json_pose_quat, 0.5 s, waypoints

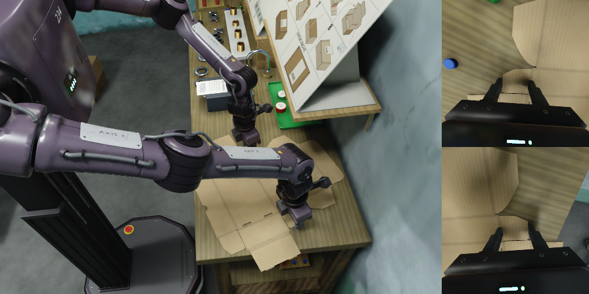R 594 -112 16, 8 9 -99, 32 -95 -6, 56. L 505 153 15, 11 -2 -99, 31 -95 5, 56. Base. Camera 416 -567 916, -1 64 -77, 99 -8 -8
{"right": {"position": [0.594, -0.112, 0.016], "rotation": [0.037, -0.985, -0.160, -0.045], "gripper": 0.056}, "left": {"position": [0.505, 0.153, 0.015], "rotation": [0.019, 0.986, 0.158, 0.054], "gripper": 0.056}, "base": [0.000, 0.000, 0.000]}

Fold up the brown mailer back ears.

{"right": {"position": [0.561, -0.123, 0.021], "rotation": [0.040, -0.995, -0.072, -0.047], "gripper": 0.055}, "left": {"position": [0.525, 0.141, 0.021], "rotation": [0.035, 0.996, 0.067, 0.055], "gripper": 0.055}}
